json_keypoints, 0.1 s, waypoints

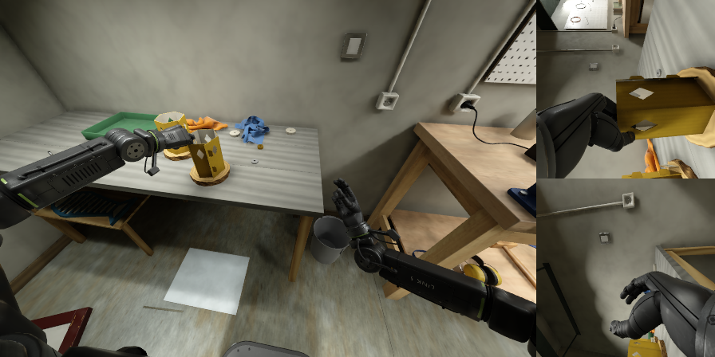R 523 -130 929, 21 67 71, 98 -13 -17, 36, tips 13 15 104, 20 64 105, 5 63 105, -8 34 55, -18 32 50. L 635 381 956, 74 26 -62, -50 83 -24, 0, tips 12 -32 104, 20 -44 105, 5 -46 105, -9 -36 47, -18 -35 43. Base. Head 9 42. Camera 136 14 1288, 73 12 -67, 16 -99 0
{"right": {"points": [497.8, -209.9, 843.3, 495.9, -126.2, 933.8, 550.8, -133.4, 924.1], "thumb": [12.9, 14.8, 104.4], "index": [20.0, 63.8, 105.3], "middle": [5.3, 63.3, 105.5], "ring": [-8.0, 33.7, 55.3], "little": [-18.1, 32.5, 50.1]}, "left": {"points": [546.0, 349.5, 1030.4, 629.5, 389.7, 953.5, 639.7, 372.8, 958.4], "thumb": [11.6, -32.0, 103.6], "index": [20.4, -44.2, 105.2], "middle": [5.2, -45.7, 105.3], "ring": [-8.7, -36.2, 47.1], "little": [-18.4, -34.9, 43.0]}, "base": [0.0, 0.0, 0.000], "head": [0.156, 0.734]}

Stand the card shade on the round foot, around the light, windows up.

{"right": {"points": [497.6, -209.1, 843.3, 495.7, -125.5, 933.9, 550.7, -132.7, 924.1], "thumb": [13.0, 14.8, 104.4], "index": [20.0, 64.6, 105.3], "middle": [5.3, 63.4, 105.4], "ring": [-8.8, 33.6, 55.6], "little": [-17.9, 32.5, 50.2]}, "left": {"points": [536.4, 347.4, 1050.5, 617.3, 391.9, 972.5, 632.1, 367.4, 979.4], "thumb": [12.6, -28.0, 103.6], "index": [20.3, -49.2, 105.2], "middle": [5.2, -49.7, 105.3], "ring": [-8.1, -34.7, 47.5], "little": [-18.4, -33.9, 45.0]}, "base": [-0.1, -0.6, 0.000], "head": [0.139, 0.732]}
